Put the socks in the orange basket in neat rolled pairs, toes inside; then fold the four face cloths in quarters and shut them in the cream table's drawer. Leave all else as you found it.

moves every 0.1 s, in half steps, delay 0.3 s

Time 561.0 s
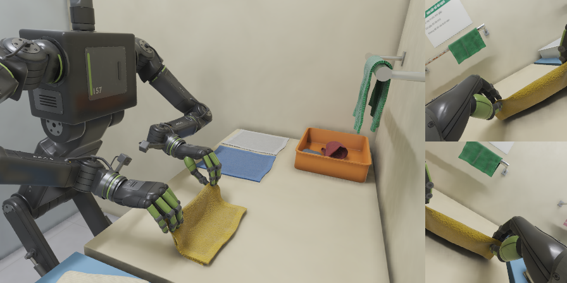C520 R484603396562578492572439469001t516539623i521556626m504555625r487555621l472553609e390547356 L503603441549577460428562531000t517459623i521443625m504445625r488448621l473447609e491581540

R473526512498500496500 L475524513498498496500
R473522512498500496500 L473522512498500496500
R475520513498500496500 L474520511498500496500
R479518512 L481518511498500496500
R484514509497500499500 L484514509
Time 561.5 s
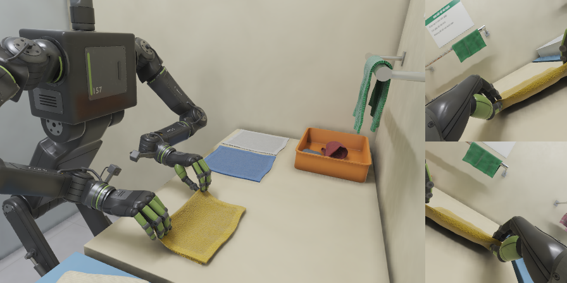C520 R476610400566575491569435470001t516539623i521556626m504555625r487555621l472553609e389552358 L496611445552575459430565531000t517459623i521443625m504445625r488448621l473447609e485586542

R486510508 L486510508499500498500
R490506507499500498500 L490506507
L494504505e501500497
hold
R499498503
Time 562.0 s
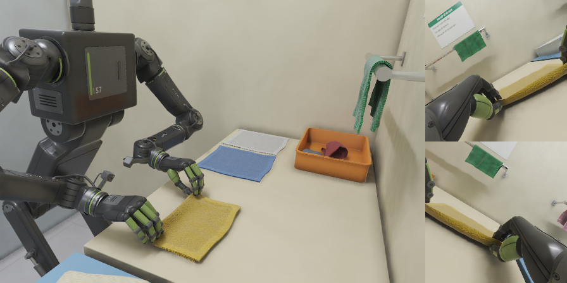C520 R472614401567573490568433470001t516539623i521556626m504555625r487555621l472553609e388555359 L492614446553573458432567530000t517459623i521443625m504445625r488448621l473447609e482588543

hold
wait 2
Re480508505
Re467516508
Re463518510
R499498503e464520512
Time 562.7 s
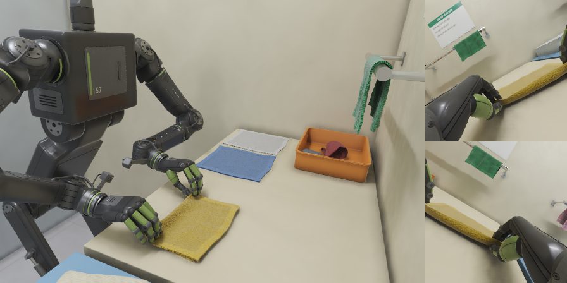C520 R472614402568573490568433470001t516539623i521556626m504555625r487555621l472553609e387556359 L491615446553573458432567530000t517459623i521443625m504445625r488448621l473447609e482588543

Re464518512
R499498503e467518515
Re467518515
R500498504500498500500e469520518
Re467520519
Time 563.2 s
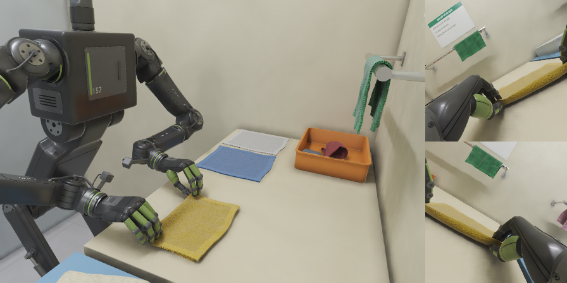C520 R472614401567573490568433470001t516539623i521556626m504555625r487555621l472553609e377561362 L491615447553574458432567530000t517459623i521443625m504445625r488448621l473447609e482588543

Re468520521
Re469522523
R500498504e469522525
Ri500490496l500499500e468524527
R501496502t500511496i500493497m500498499r500502500l500502500e475518522 L501496502t500491496i500508497m501501499r500498500l499498500
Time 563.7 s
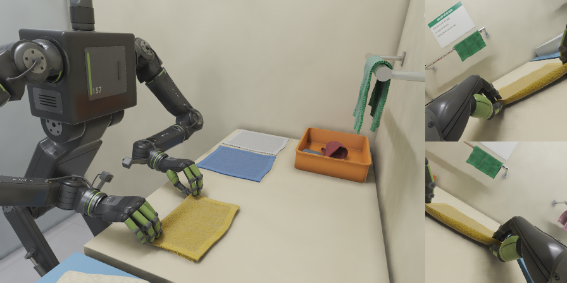C520 R472614401567573490568433471001t516539623i521556626m504555625r487555621l472553609e370565366 L491615447553573458432567530000t517459623i521443625m504445625r488448621l473447609e482588543

R503492501t499500499i500501499m500504500r500506501l499508500e486510513 L503492501t499501499i500500499m501495500r500492501l499493501
R504490500t499491501i499508500m500510500r500510501l500511500e495502504 L504488500t498511501i500492500m500490500r500487501l500487500
R503492501t499488501i500509500m500510500r500509501l500512500 Lt498513501i500491500m500490500
R501494502t499489501i500508500r500506500l501508500 L503494501t499512502i500492501m500494501r500493500l500493500
R501494502t499495500i500503500l501506500 Lt500505501l500495500
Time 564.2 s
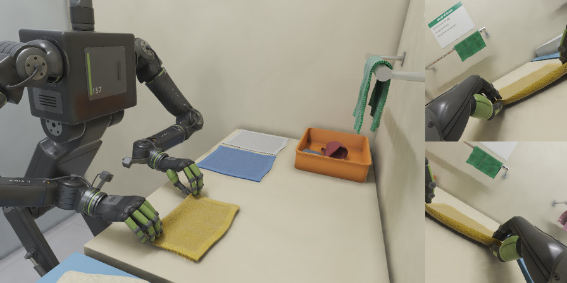C520 R472614401568573490568433471005t516538623i521558625m504558625r487559621l472557609e363570372 L492614446553573458432567530004t516461623i521442625m504442625r488442621l472442610e483587543

L500496500i500499500
Rl500501500
R497498503 L497498503
R492498506 L494498505
R481496511 L488498508
